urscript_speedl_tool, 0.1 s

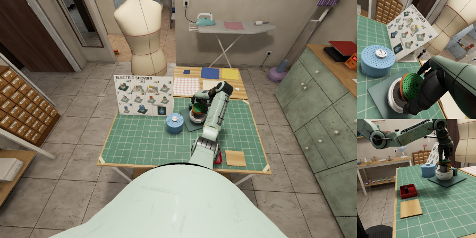R 140 734 625, 0 100 -1, -66 0 75, 68, tips 20 -3 149, 20 115 150, 8 53 80, -13 51 70. Camera 1750, 0 81 58, 100 0 0

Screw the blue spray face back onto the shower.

speedl(in_tool([0.001, -0.001, -0.101, 0.00, 0.00, 0.00]), a=5)
rq_move(97)
set_thumb([0.000, 0.000, 0.000])
set_index([0.000, 0.000, 0.000])
set_middle([0.000, 0.010, 0.011])
set_ring([0.001, -0.009, 0.027])
